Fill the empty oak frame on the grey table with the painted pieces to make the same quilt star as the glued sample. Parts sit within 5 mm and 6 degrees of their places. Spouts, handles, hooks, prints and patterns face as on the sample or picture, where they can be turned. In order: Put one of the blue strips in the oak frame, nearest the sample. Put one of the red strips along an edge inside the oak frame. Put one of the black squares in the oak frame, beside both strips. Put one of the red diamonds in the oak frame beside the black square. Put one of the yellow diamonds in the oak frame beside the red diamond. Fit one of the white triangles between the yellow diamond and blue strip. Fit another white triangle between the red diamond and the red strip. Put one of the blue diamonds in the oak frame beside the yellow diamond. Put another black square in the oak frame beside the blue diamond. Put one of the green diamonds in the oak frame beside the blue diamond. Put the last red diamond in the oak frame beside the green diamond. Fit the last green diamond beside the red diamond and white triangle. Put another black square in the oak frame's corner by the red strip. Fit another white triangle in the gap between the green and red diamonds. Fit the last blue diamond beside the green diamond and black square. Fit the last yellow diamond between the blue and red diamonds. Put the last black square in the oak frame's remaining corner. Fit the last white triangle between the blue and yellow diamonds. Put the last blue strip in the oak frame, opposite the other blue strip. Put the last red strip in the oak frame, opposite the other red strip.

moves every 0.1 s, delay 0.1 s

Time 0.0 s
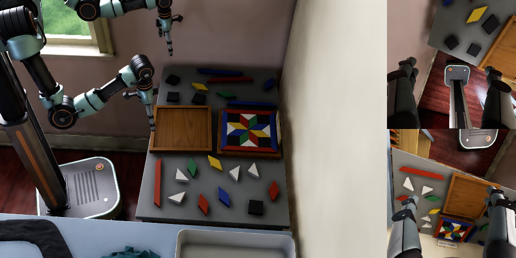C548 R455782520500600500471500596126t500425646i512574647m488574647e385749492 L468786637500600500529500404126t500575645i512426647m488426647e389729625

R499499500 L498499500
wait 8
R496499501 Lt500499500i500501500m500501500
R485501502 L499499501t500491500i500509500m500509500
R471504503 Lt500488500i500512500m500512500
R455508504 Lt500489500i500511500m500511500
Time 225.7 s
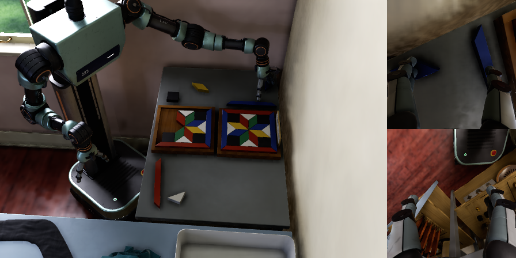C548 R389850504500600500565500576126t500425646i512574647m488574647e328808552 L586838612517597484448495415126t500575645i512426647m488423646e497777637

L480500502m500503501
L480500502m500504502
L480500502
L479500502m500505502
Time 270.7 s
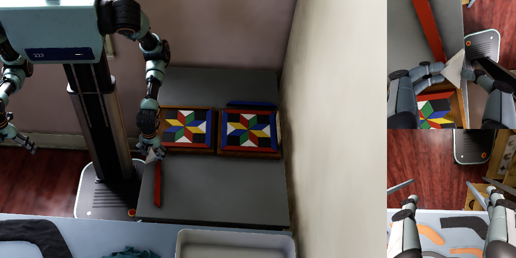C548 R323805496500600500600500501126t500425646i512574647m488574647e320764573 L455834508500600500404500528026t500524629i512480631m488481631e462757585

B460507542
B449508553
B444509557
B447508554
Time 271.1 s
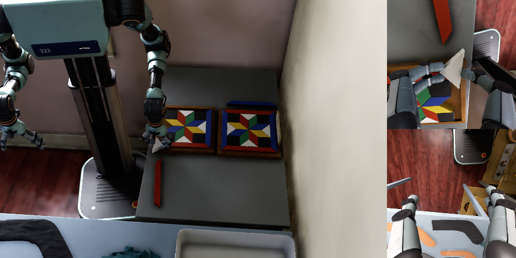C548 R334805505500600500599500513126t500425646i512574647m488574647e321763584 L464834533500600500401499516026t500524629i512480631m488481631e460756615

B458507543
B475504527
L498500492501500499500
hold
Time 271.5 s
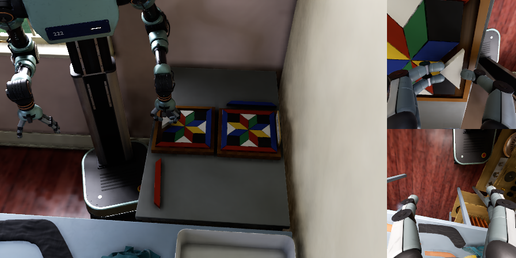C548 R342804518500600499597500524126t500425646i512574647m488574647e321764590 L468834559500600499400500505026t500524629i512480631m488481631e457757633

hold
hold
hold
hold
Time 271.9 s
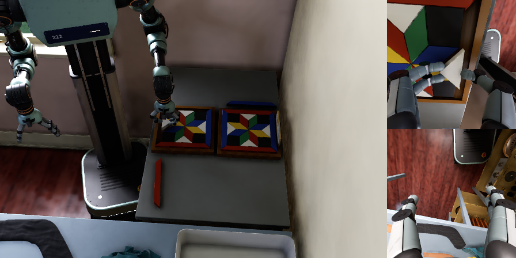C548 R342805514500600501597500524126t500425646i512574647m488574647e321764590 L468834555500600500400500505026t500524629i512480631m488481631e457757632

hold
hold
hold
hold
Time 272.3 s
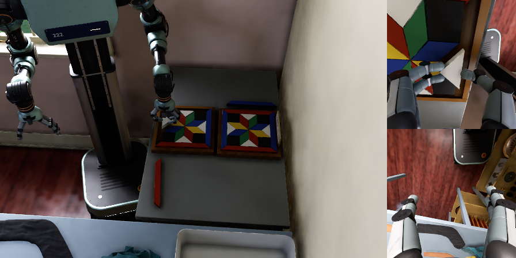C548 R342805516500600500597500524126t500425646i512574647m488574647e321764590 L468834557500600500400500505026t500524629i512480631m488481631e457757633

hold
hold
hold
hold
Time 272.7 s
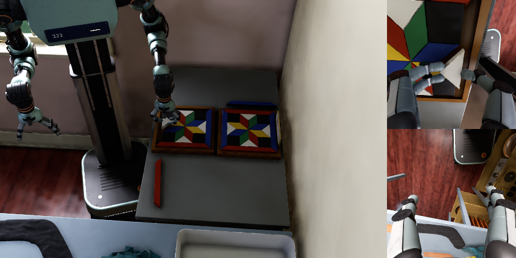C548 R342805515500600500597500524126t500425646i512574647m488574647e321764590 L468834556500600500400500505026t500524629i512480631m488481631e457757633

hold
hold
L499500498
L499501496500501500500
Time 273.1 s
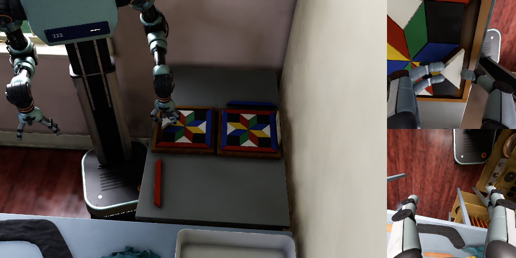C548 R342805515500600500597500524126t500425646i512574647m488574647e321764590 L468834556500600500400500505026t500524629i512480631m488481631e456757632

L499503496
L500505498
L500505500
L500505500
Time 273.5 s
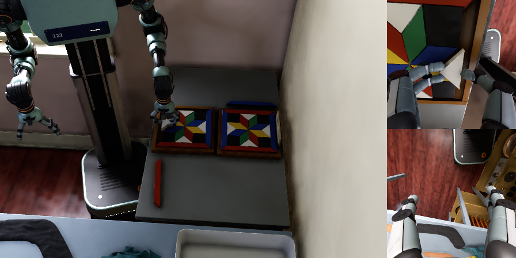C548 R342805515500600500597500524126t500425646i512574647m488574647e321764590 L468836555500600500400500506026t500524629i512480631m488481631e455758631

L500505500
L500506500
L501505501
L503502500
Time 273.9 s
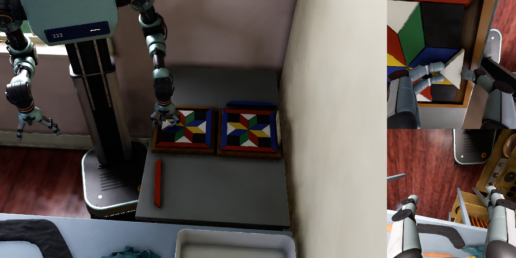C548 R342805515500600500597500524126t500425646i512574647m488574647e321764590 L468838555500600500400500506026t500524629i512480631m488481631e455758630

L505500499
hold
L502499500
hold
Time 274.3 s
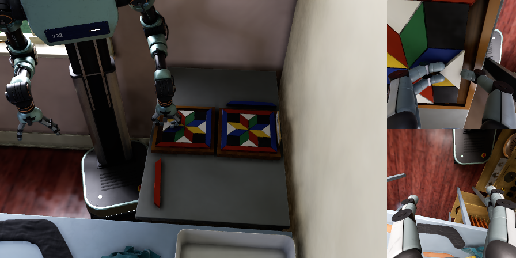C548 R342805515500600500597500524126t500425646i512574647m488574647e321764590 L469839555500600500400500506026t500524629i512480631m488481631e457758630

hold
L499500500t500496499
L499501500t500498499i500502499m500502499
Lt500501500i500499500m500499500
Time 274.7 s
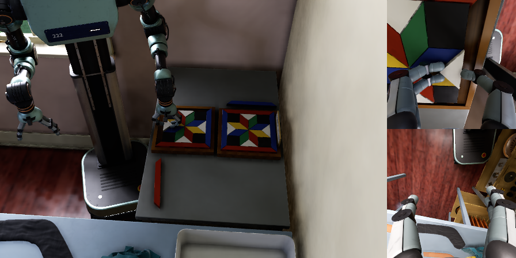C548 R342805515500600500597500524126t500425646i512574647m488574647e321764590 L470839555500600500400500506027t500524629i512480631m488481631e457758630

L500500500t500502500i500498500m500498500
L500499500t500503500i500496500m500496500
L501498501t500504500i500495500m500495500
L505495502500502500500i500494500m500493500
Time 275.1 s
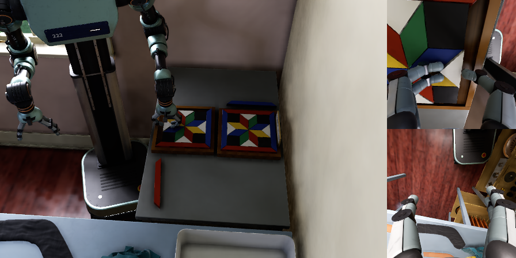C548 R342805515500600500597500524126t500425646i512574647m488574647e321764590 L470839555500600500400500506033t500527629i512477631m488478631e457758630

L511494505500506500500t500501500
L524494510500512500500m500497500
L538496515500517500500
L551497519500522500500
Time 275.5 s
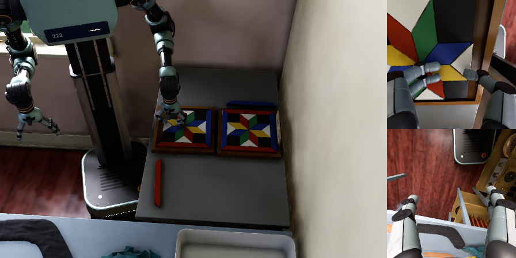C548 R342805515500600500597500524126t500425646i512574647m488574647e321764590 L479837558500600500402500521038t500529629i512473631m488473631e471753633

L558498522500526500500
L561498524500528500500
L561498524500529500500
L562497524500529500500
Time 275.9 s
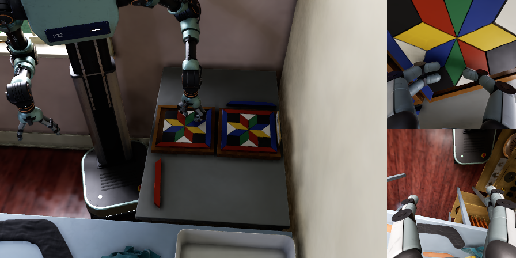C548 R343805515500600500597500524126t500425646i512574647m488574647e321764590 L503836568500600500417500556038t500529629i512473631m488473631e499734634

L561498524500528500500
L561499524500528500500
L560499523500528500500
L559499523500528500500
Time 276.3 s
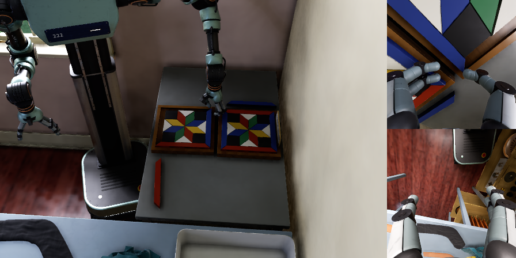C548 R342805515500600500597500524126t500425646i512574647m488574647e321764590 L529836577500600500446500584038t500528629i512473631m488473631e513718627

L557500522500527500500
L555501522500527500500
L554501521500526499500
L550501520500524499500
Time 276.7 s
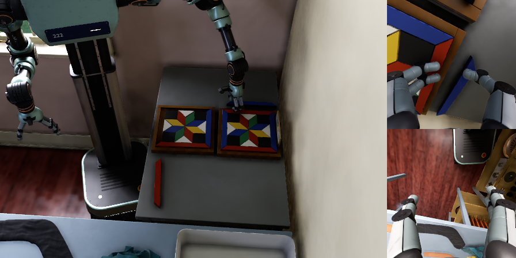C548 R342805515500600500597500524126t500425646i512574647m488574647e321764590 L552836586500600500479500598038t500528629i512473631m488473631e514719624

L547502519500523499500
L538504516500519500500
L525508511500514500500
L513508506500508499500
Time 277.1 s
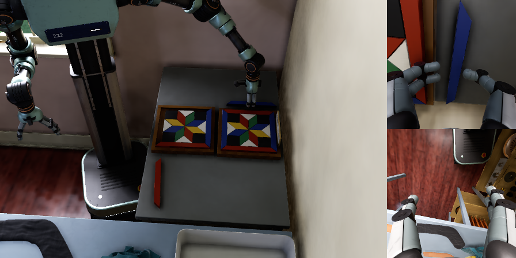C548 R343805515500600500597500524126t500425646i512574647m488574647e321764590 L569839592499600499507501600038t500528629i512473631m488473631e512730617

L505504503
L501500501501501499500
hold
hold
